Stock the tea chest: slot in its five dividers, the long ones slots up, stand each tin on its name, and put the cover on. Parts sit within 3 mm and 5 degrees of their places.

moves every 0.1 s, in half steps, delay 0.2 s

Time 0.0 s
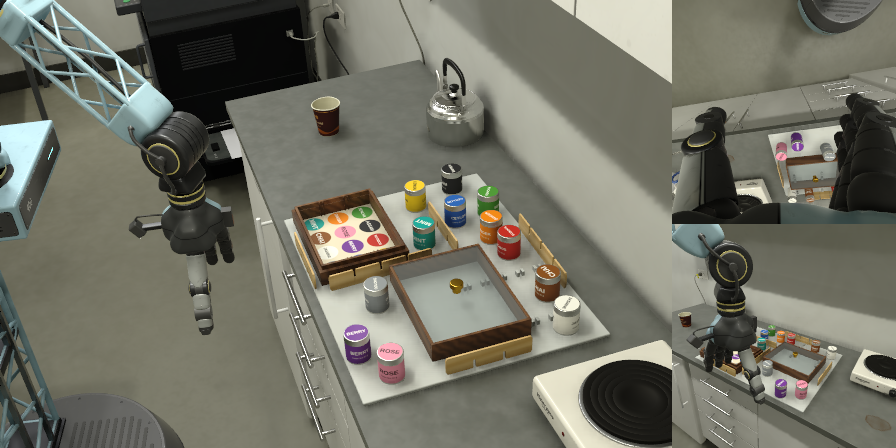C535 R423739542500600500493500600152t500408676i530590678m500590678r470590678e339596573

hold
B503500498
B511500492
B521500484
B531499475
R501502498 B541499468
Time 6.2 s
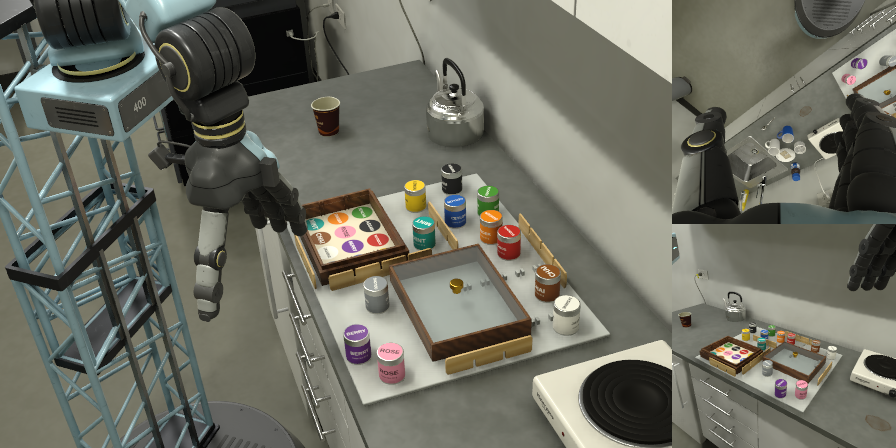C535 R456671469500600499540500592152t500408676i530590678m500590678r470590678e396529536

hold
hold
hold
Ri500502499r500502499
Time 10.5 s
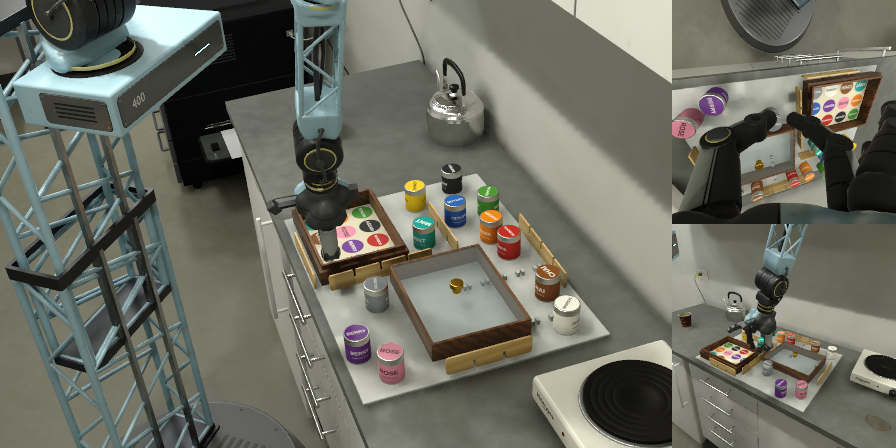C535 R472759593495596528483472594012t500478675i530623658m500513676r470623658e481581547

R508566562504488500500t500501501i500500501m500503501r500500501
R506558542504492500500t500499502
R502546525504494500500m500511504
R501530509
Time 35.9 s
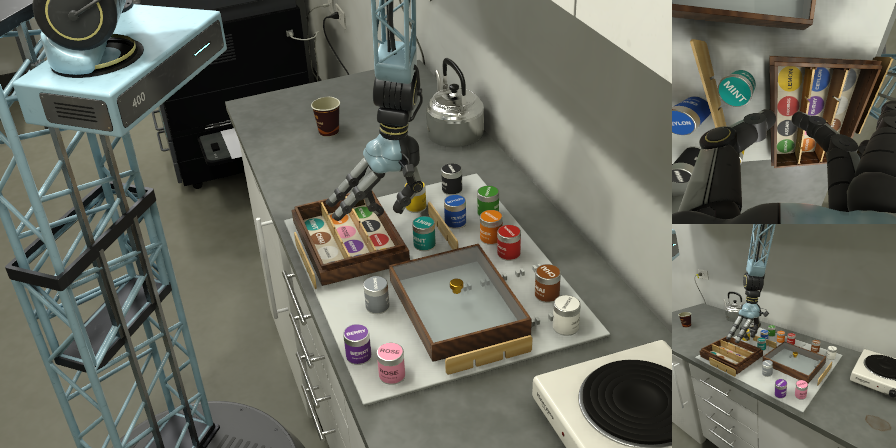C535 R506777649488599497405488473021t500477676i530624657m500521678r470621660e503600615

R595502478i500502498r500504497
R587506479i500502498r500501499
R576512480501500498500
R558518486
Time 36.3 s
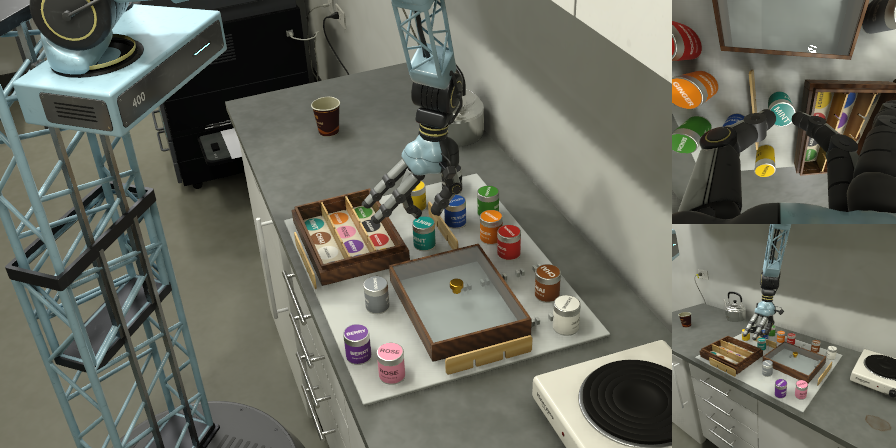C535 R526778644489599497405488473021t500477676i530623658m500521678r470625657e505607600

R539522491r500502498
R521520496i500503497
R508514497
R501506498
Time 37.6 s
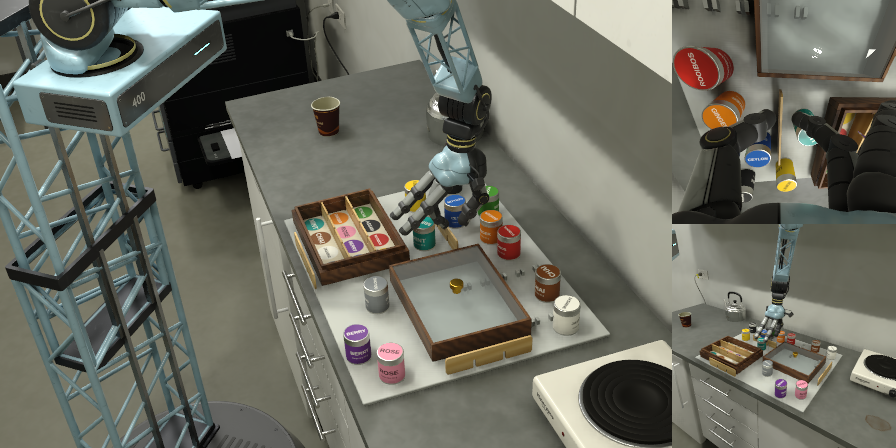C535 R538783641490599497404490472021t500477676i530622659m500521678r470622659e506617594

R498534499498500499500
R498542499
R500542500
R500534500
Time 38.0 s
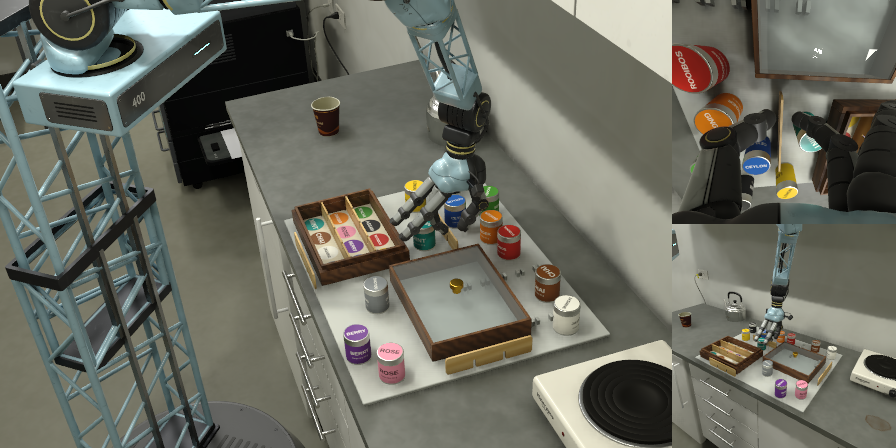C535 R537788641490599497404489472021t500477676i530622659m500521678r470622659e506621596

R501520498
hold
R500502500
hold
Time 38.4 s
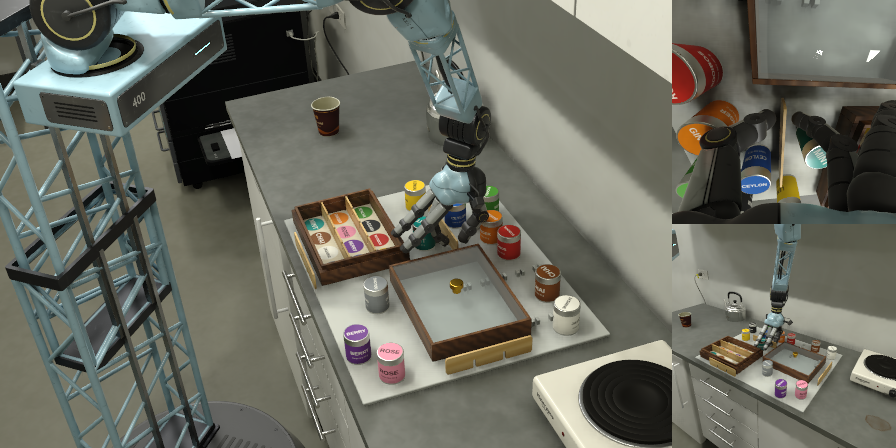C535 R537796641490599497404489472021t500477676i530622659m500521678r470622659e507628597

hold
Rt500513499m500493501
Rt500515498m500488497
Rm500487496
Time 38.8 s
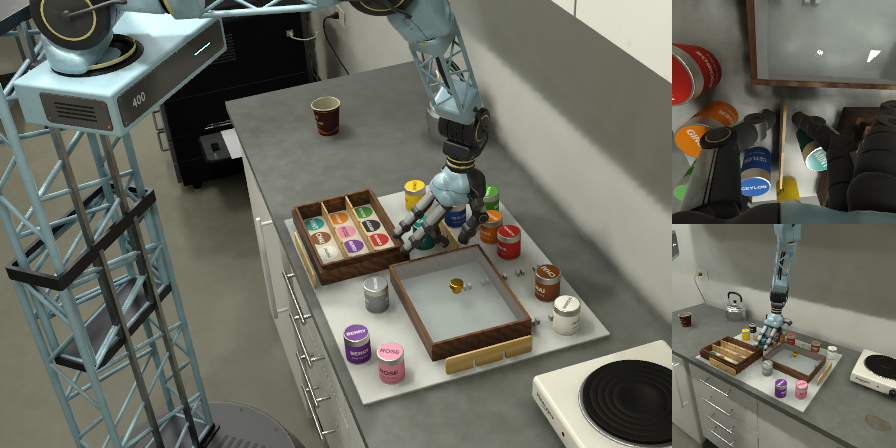C535 R537796641490599497404490472020t500477676i530622659m500521678r470622659e507628597

Rm500488495
Rt500505498m500487495
Rt500508497m500486494
Rt500511496
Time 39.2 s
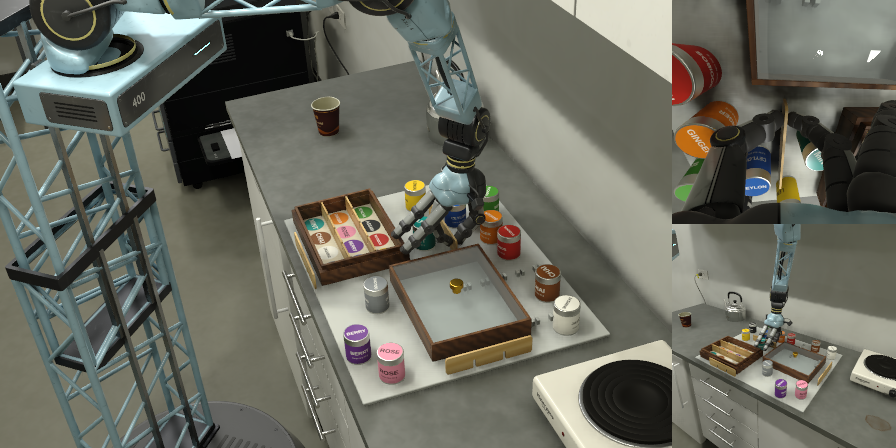C535 R538796641490599497404490472000t500488675i530622659m500512677r470622659e507628597

Rt500513495m500486494
Rt500514494
Rt500515494
hold
hold
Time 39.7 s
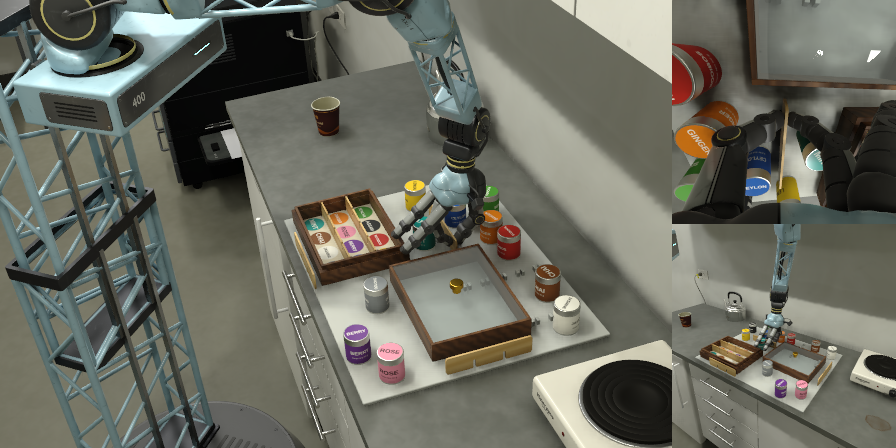C535 R538796641490599497404490472000t500490675i530622659m500512677r470622659e507628597

R500490500
R500476500
R500458500
R496444500
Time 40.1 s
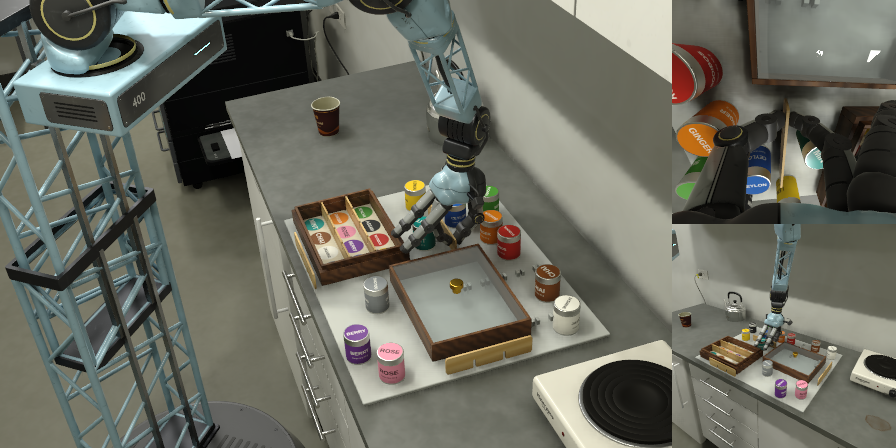C535 R538794641490599497404490472000t500491675i530622659m500513677r470623659e507627597

R490432502500506500500
R478430506499512502500
R462446512501520503500
R447468516501530503500
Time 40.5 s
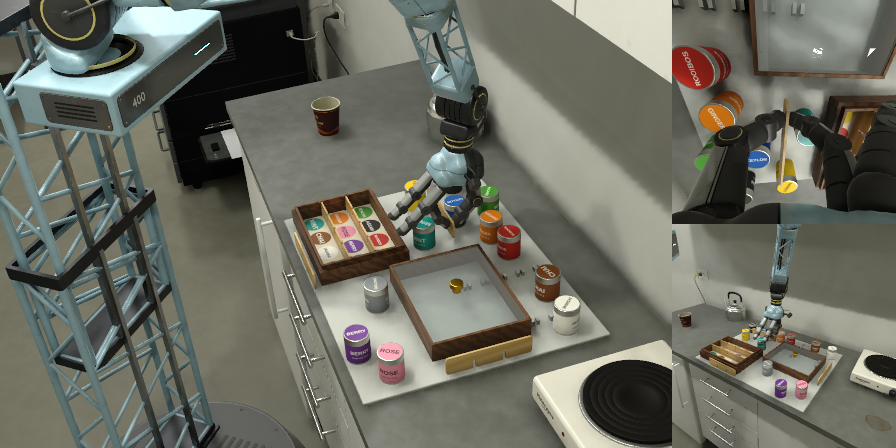C535 R537784642491600497404490474000t500491675i530622659m500513677r470623659e506617596

R440484518499536502500
R439490520499536502500
R437496519499534502500
R436498518499534502500
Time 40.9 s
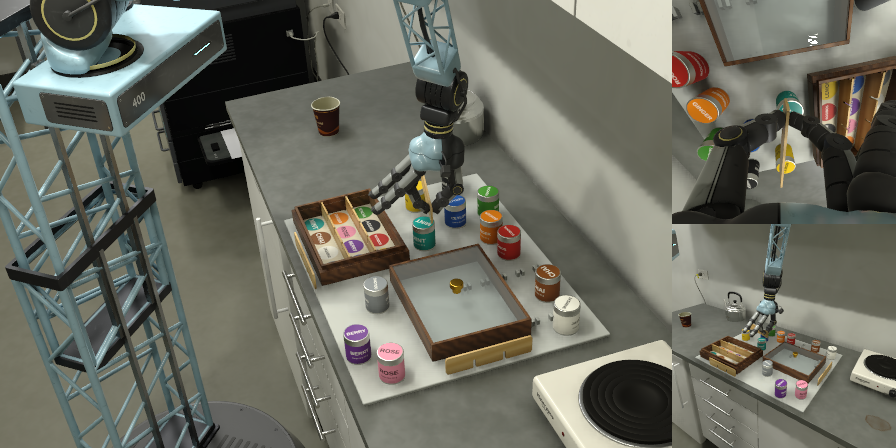C535 R525776645490599499401490498000t500491675i530622659m500513677r470623659e504605600

R437498521500536500500
R437500521500536500500
R436500518500534500500
R436500518499534502500
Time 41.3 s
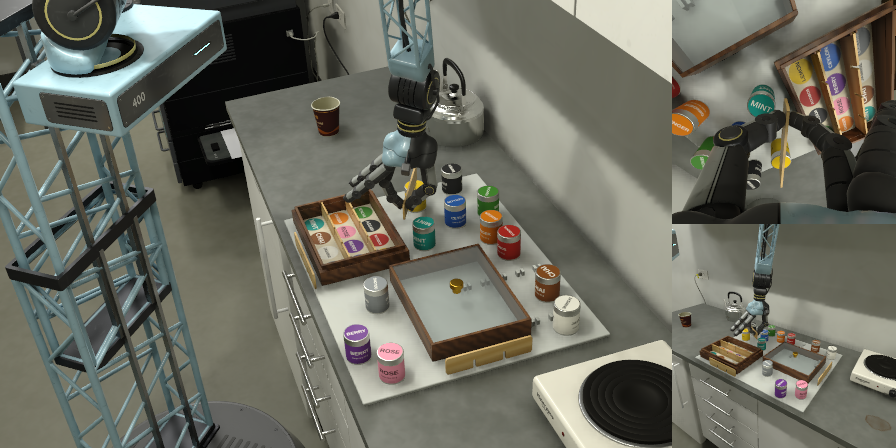C535 R512775650490599502403490524000t500491675i530622659m500513677r470623659e502598612

R436498518499534502500
R437498521499534502500
R437500521500536500500
R436500518500536500500
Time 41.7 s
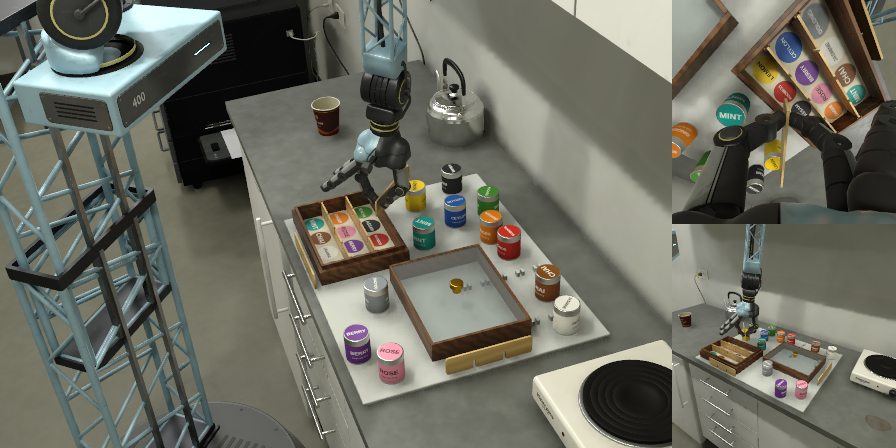C535 R498775654491599505413489548000t500491675i530622659m500513677r470623659e499593628

R436500518500534500500
R437500519500534500500
R437500519500534500500
R437498521499534502500
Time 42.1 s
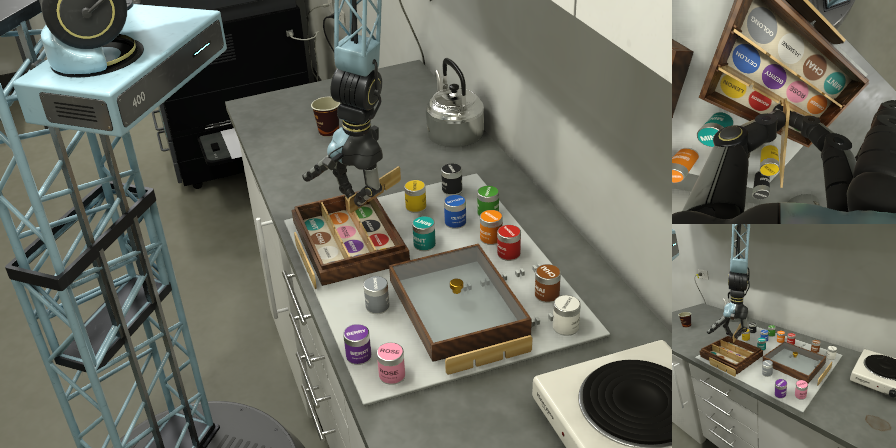C535 R484775659492599507429489570000t500491675i530622659m500513677r470623659e493591645

R435500520499534502500
R437502519500534500500e473508552
R440504518500532500500e479508543
R447504516500528500500
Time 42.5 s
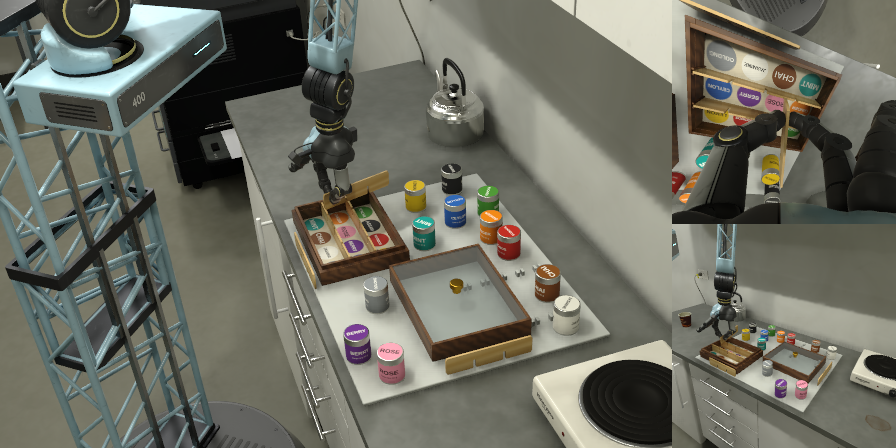C535 R473775663494599509447489584000t500491675i530622659m500513677r470623659e487591659

R460508511500522500500
R471510507500518500500
R482510505500512500500
R492506503500506500500
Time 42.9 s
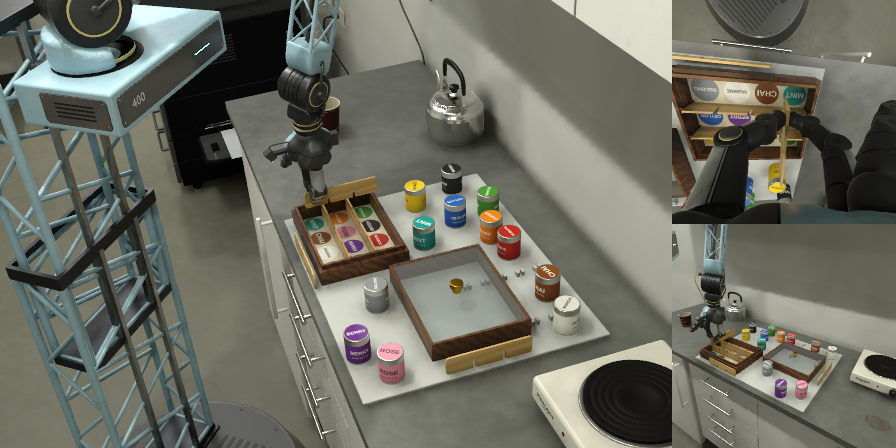C535 R461777667496599510468489594000t500491675i530622659m500513677r470623659e483594668

hold
R498500499
hold
hold
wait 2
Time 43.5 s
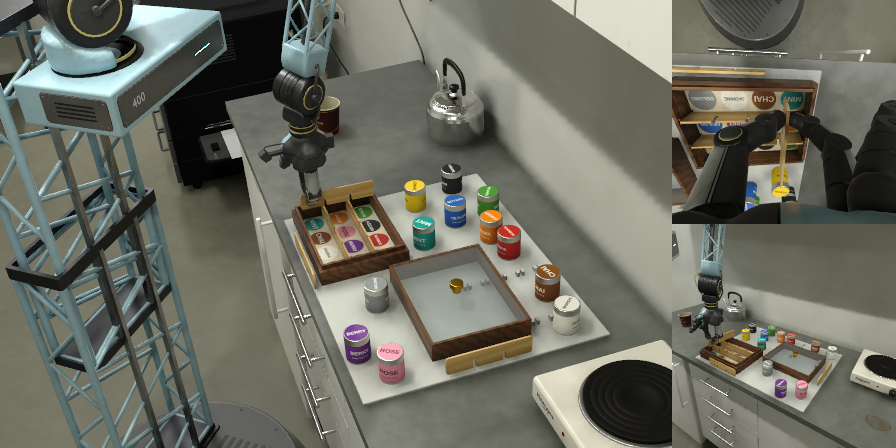C535 R459778667496599510472489595000t500491675i530622659m500513677r470623659e482596670

hold
R502508494502500496500
R503516488501498494500
R502516490
R501512498
R500512500501500498500
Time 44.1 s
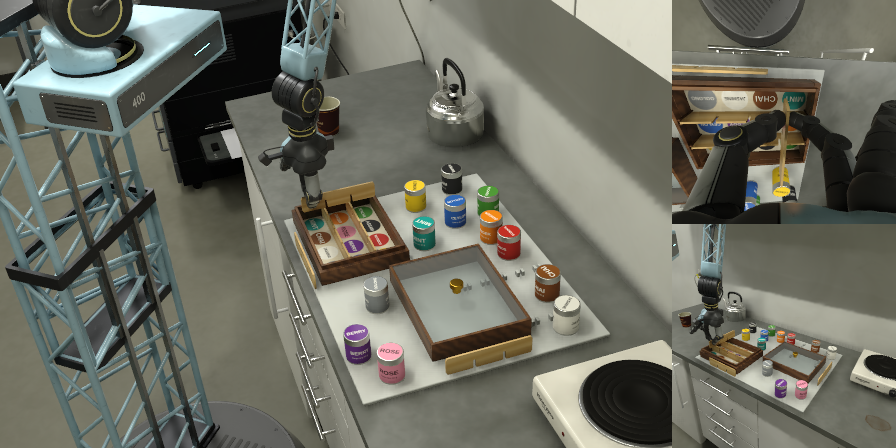C535 R460780666498599511471489595000t500491675i530622659m500513677r470623659e482598671

R498516499
R500518500
R500518500
R500518500
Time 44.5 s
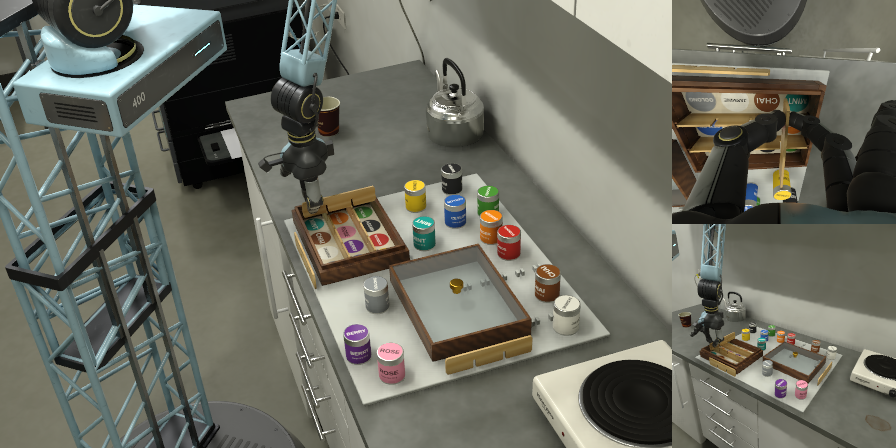C535 R460783666499599511471490595000t500491675i530623659m500513677r470623659e482602673

R498518499
R498518499
R501516498
R503516499
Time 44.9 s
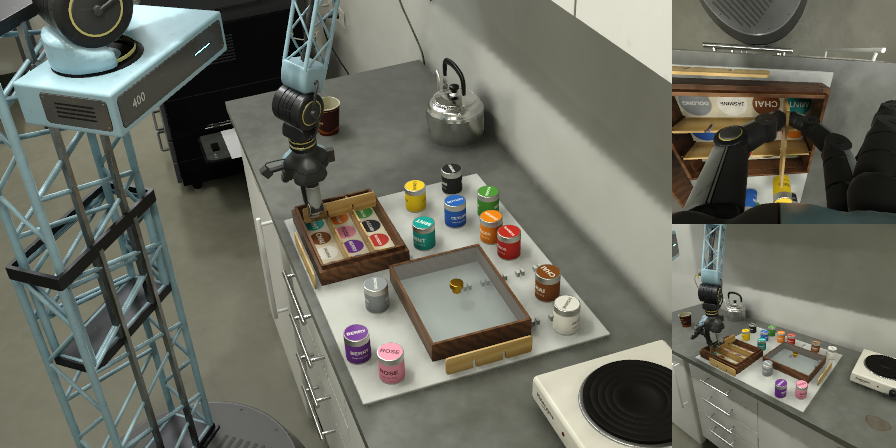C535 R460787666499599511471490595000t500491675i530623659m500513677r470623659e483606673

R500516500
R498518499
R500518500
R500514500
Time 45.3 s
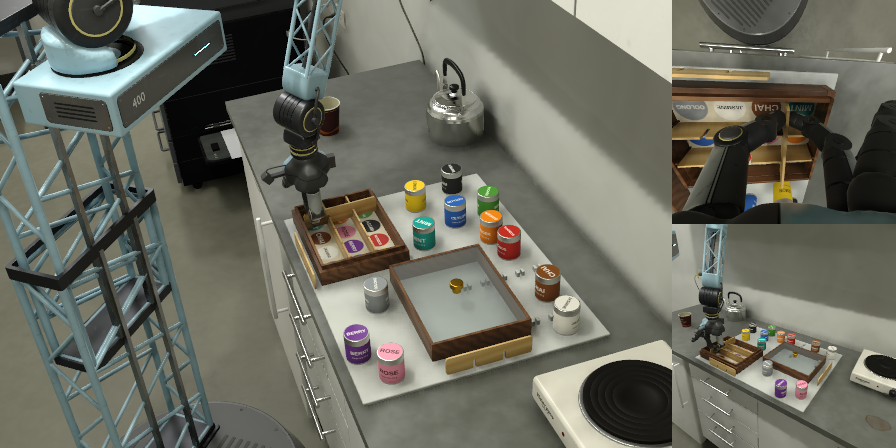C535 R460791666499599511471490595000t500491675i530623659m500513677r470623659e483610674

R500510500
hold
hold
hold
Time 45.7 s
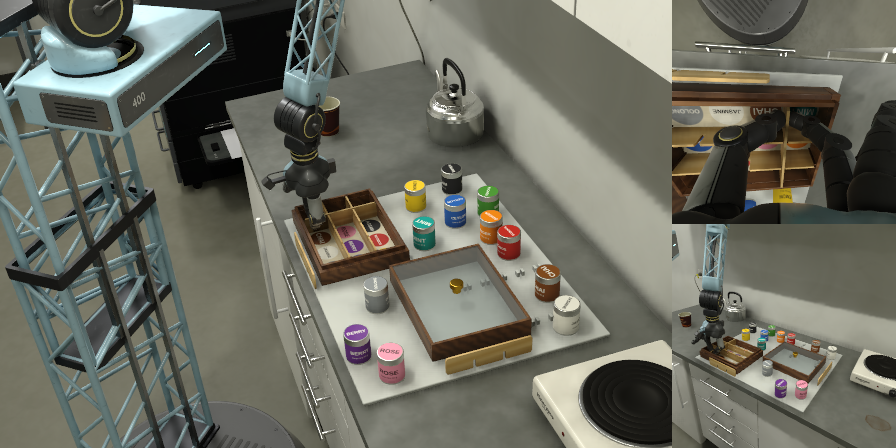C535 R460794666500599511471490595000t500491675i530623659m500513677r470623658e484613674

R498502499t500500499i500501499m500488495r500502498
Rm500496499r500501499
Rt500501500i500501500m500501500r500501500
Rt500501500i500501499r500501499
Rt500501500m500501500
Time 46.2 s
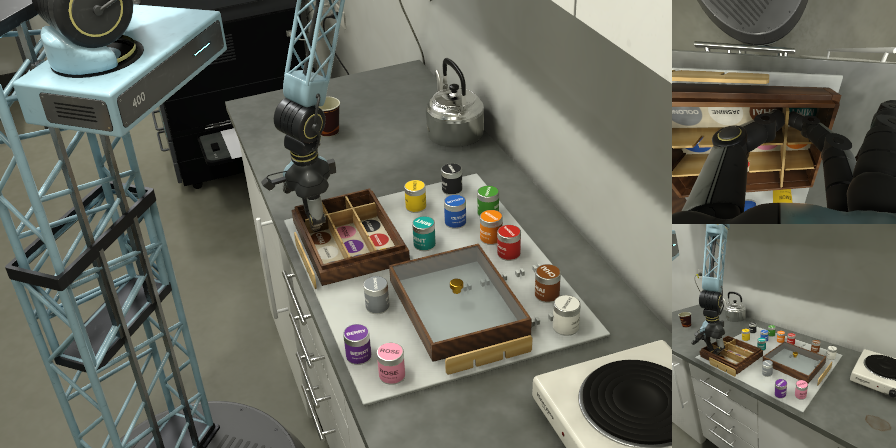C535 R460794666500599511471490595000t500490675i530622660m500513677r470623659e484613675

R500498500t500499500m500501500r500501500
R500488500t500497500i500500501m500502500
R501476498t500490500i500501499m500507500
R502458496t500488500i500501499m500508500r500500499
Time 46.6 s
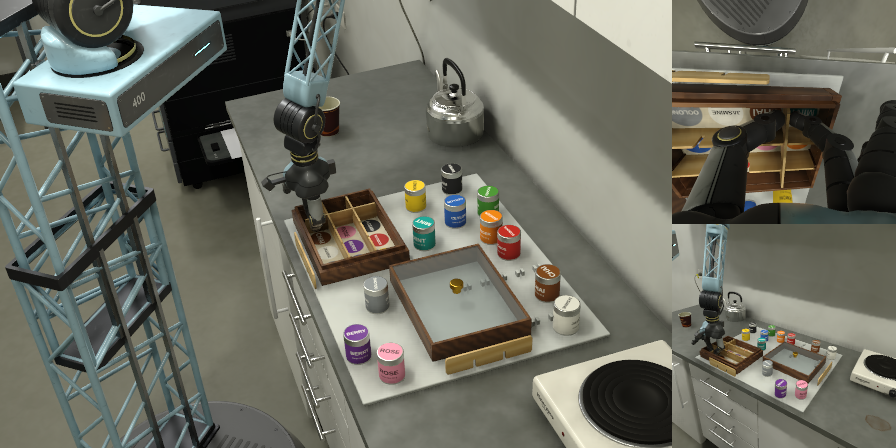C535 R460794666500599511471490595002t500490675i530622659m500515678r470624658e484613675

R507442490i500502498m500506500r500502498
R522438468m500502500
R541446446502500501500i500504496m500499500r500505496
R556466426m500498500
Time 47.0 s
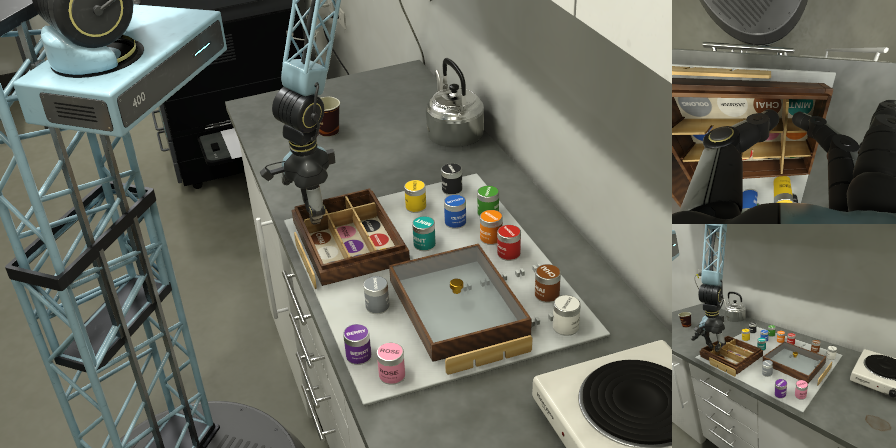C535 R460788666500599511471490595017t500481675i530621660m500522678r470621660e483605673

R561484413501500503500r500503497
R565496410503502503500i500503497
R565500410
R565500410
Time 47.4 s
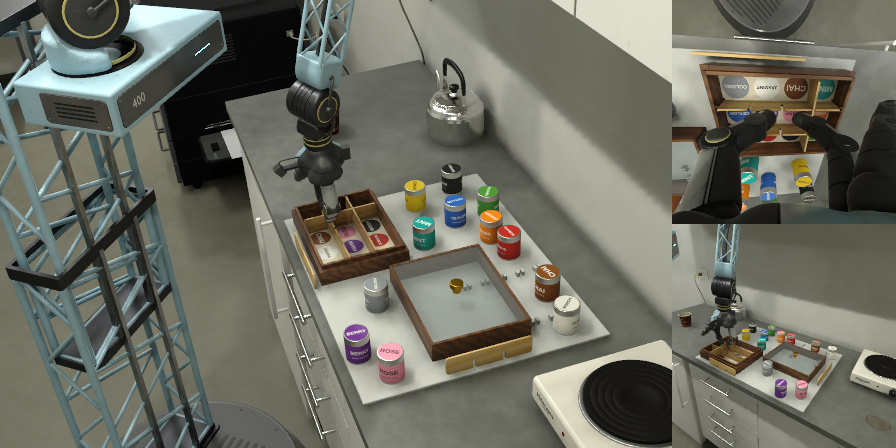C535 R471778651499599511471489595021t500477676i530621660m500521678r470625657e491596654

R563500414502500501500i500503497
R559500419
R557500418502500501500
R555498423504502502500i500503497
